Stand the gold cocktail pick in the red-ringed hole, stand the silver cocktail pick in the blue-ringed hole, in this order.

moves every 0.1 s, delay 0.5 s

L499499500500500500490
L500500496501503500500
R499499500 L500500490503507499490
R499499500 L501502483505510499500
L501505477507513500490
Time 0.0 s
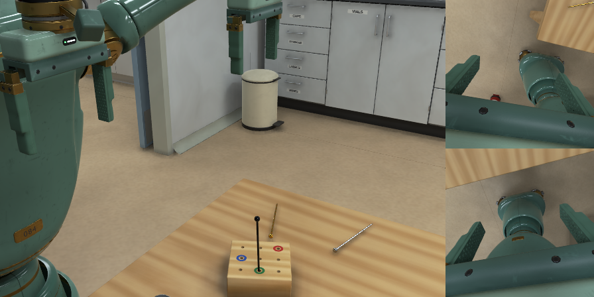C524 R454559386500600500444500417110e405515334 L516558461500600499444500417110e497523529

L501508473507516500500
L502510471507517500489
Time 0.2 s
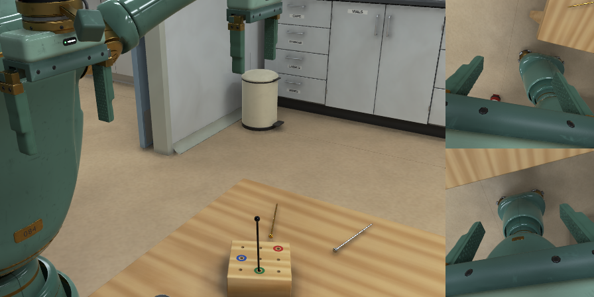C524 R454559386500600500444500417110e405515334 L516558461500600500444500417100e497523529

L502512471507516500500
L501515471507516500490
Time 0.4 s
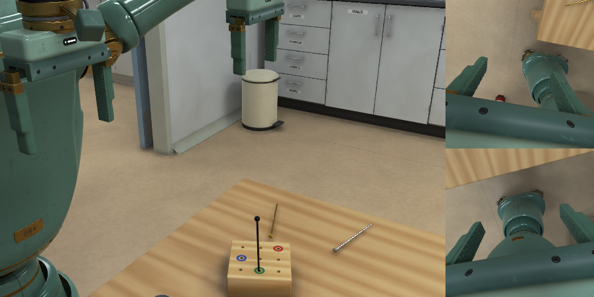C524 R454559386500600500444500417110e405515334 L516558459501600501440502420090e498521527

L501518471508516501500
L502519471508515502490
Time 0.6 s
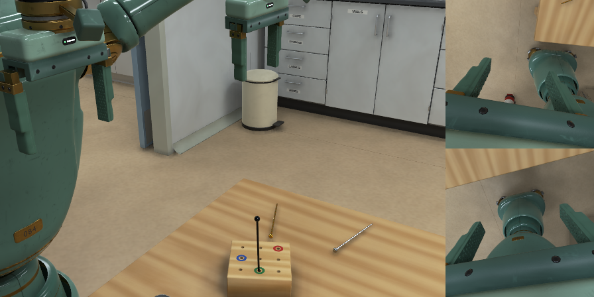C524 R454559386500600500444500417110e405515334 L516560453501600508430507429080e500519520

L502520471507515502500
L502522472507516502490
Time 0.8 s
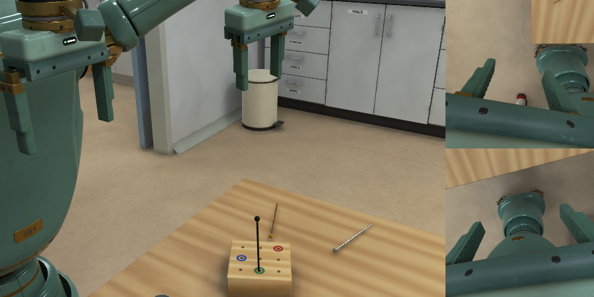C524 R454559386500600500444500417110e405515334 L517562446502599514422510438069e502518512

L502523474508516502500
L502524476508515503493
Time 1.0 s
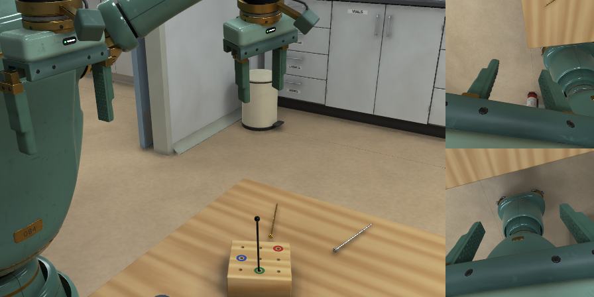C524 R454559386500600500444500417110e405515334 L517566440504598519415513449059e504518503

L502525478508515504500
L502526480508515504500
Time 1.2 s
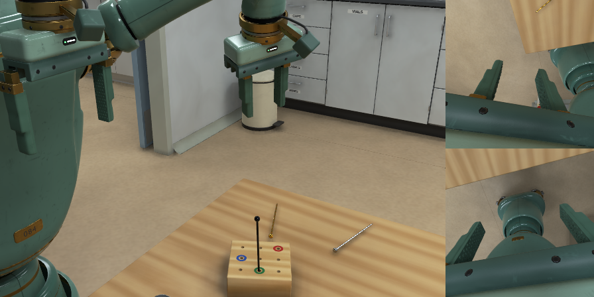C524 R454559386500600500444500417110e405515334 L518569435504597524411514457049e506519494

L502526483508515504500
L502525486508515505500
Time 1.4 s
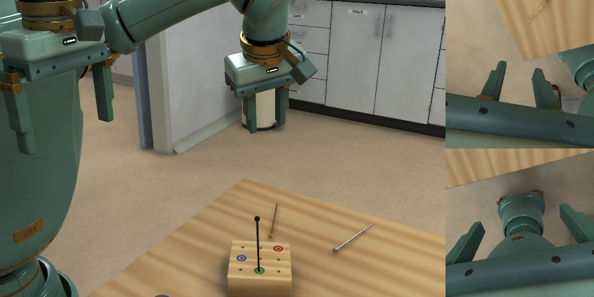C524 R454559386500600500444500417110e405515334 L518575427506595530405514472039e507522485

L502523490507513505500
L501519494506511504500
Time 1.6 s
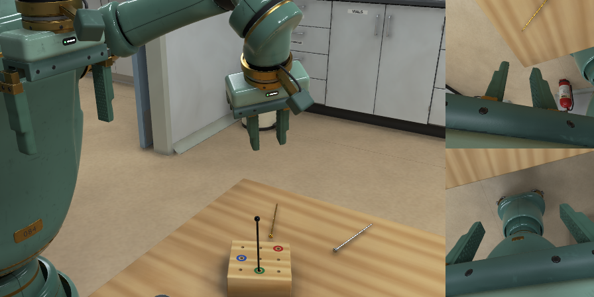C524 R454559386500600500444500417110e405515334 L519581422506593535402513484032e507526476

L501514498505508503500
L500509500503506502500e498504494
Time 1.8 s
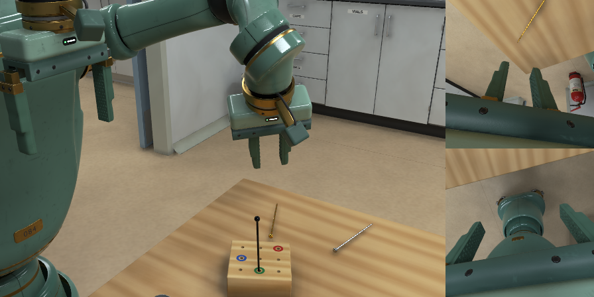C524 R454559386500600500444500417110e405515334 L519587417508591541401510496032e507530469

L500505500502504501500e498500496
hold
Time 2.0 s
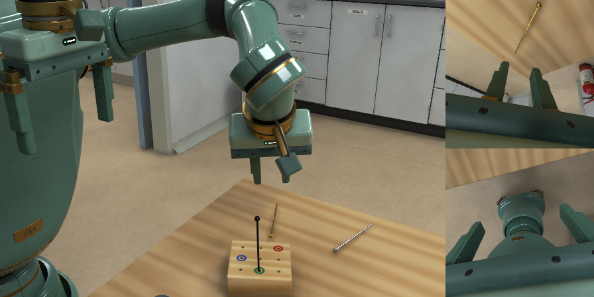C524 R454559386500600500444500417110e405515334 L520592414508589545400505507032e506535462

hold
hold
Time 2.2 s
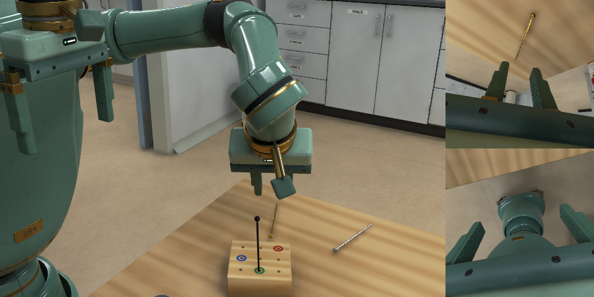C524 R454559386500600500444500417110e405515334 L520596413509587549401502515032e505539459

hold
hold
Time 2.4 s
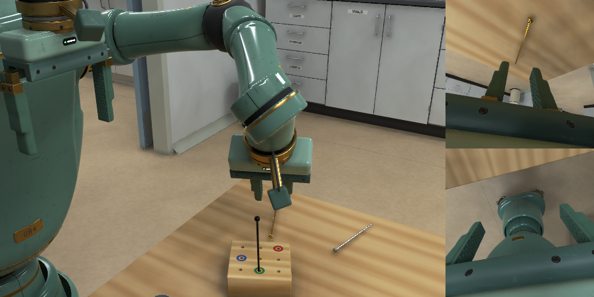C524 R454559386500600500444500417110e405515334 L520598413510586550402500519032e505540457

hold
hold
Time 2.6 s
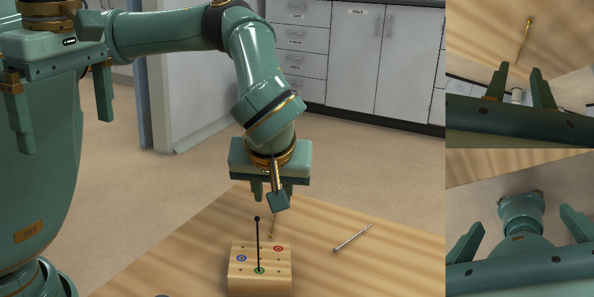C524 R454559386500600500444500417110e405515334 L520598413510586551402500520032e504540456

L499499501
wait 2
L500500500500500500495
L501505500
L501510500500500500491
L501513499
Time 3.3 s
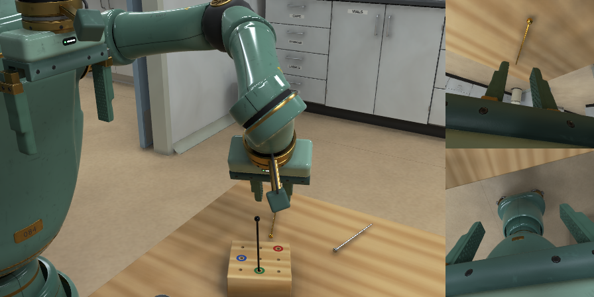C524 R454559386500600500444500417110e405515334 L520598413510586551402500520032e504540457

L501515499500500500495
L500513500
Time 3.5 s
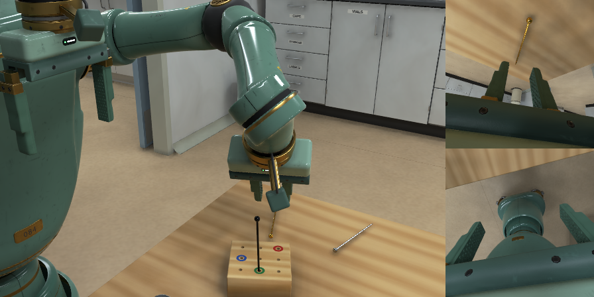C524 R454559386500600500444500417110e405515334 L520598413510586551402500520032e504540457

L500510500
L500506500
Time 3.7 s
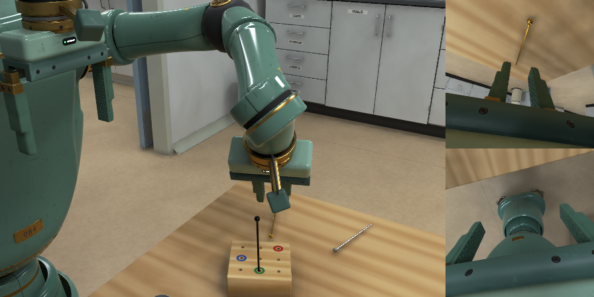C524 R454559386500600500444500417110e405515334 L520599413510586551402500520027e504540456

L499503500
L499502500
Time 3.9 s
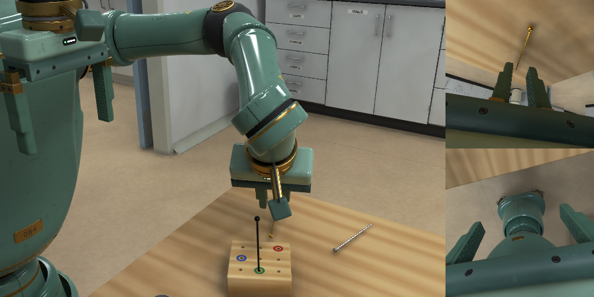C524 R454559386500600500444500417110e405515334 L521602413510586551402500519021e505543456

hold
hold
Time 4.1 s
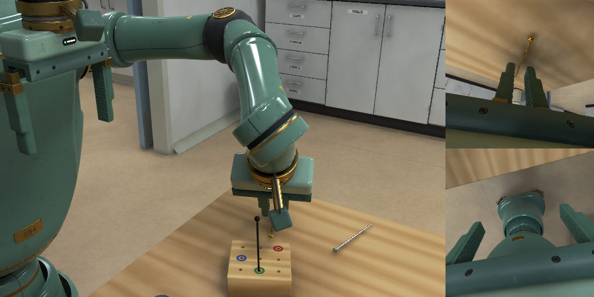C524 R454559386500600500444500417110e405515334 L521605413510585551402500519016e505545456

L499502500500500500484
hold
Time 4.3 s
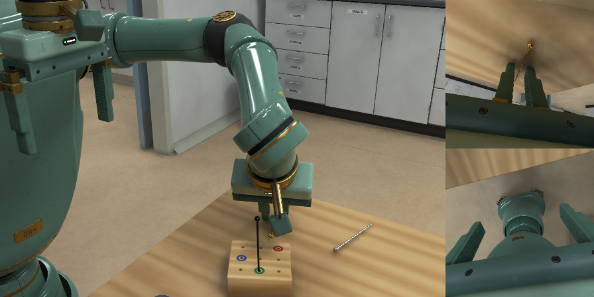C524 R454559386500600500444500417110e405515334 L521607413510586551402500519016e505546456

hold
hold
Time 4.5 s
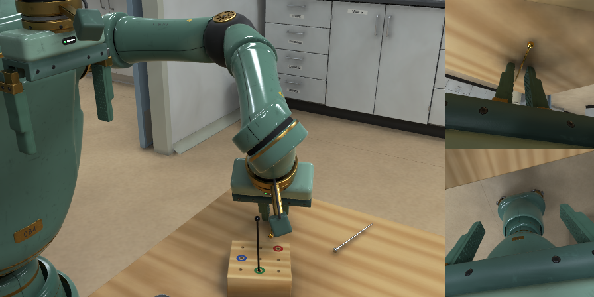C524 R453559386500600500444500417110e405515334 L521607413510586551402500519016e505546455

L500501501
L500498501
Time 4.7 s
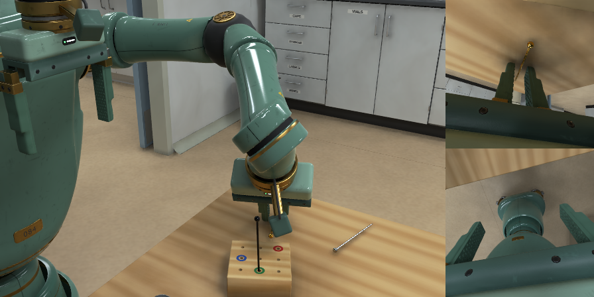C524 R453559386500600500444500417110e405515334 L521607413510585551402500519016e505546455

L500493501
L499487500
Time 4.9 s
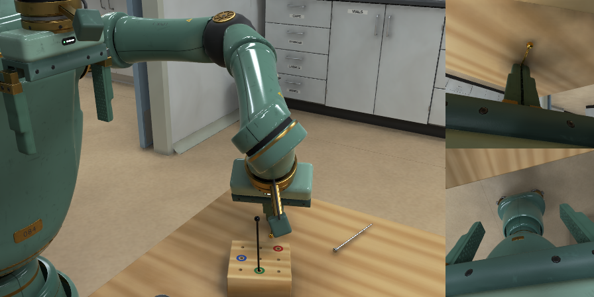C524 R453559386500600500444500417110e405515334 L521607413510585551402500519001e505546455

L499484500
L499485500
L500489501
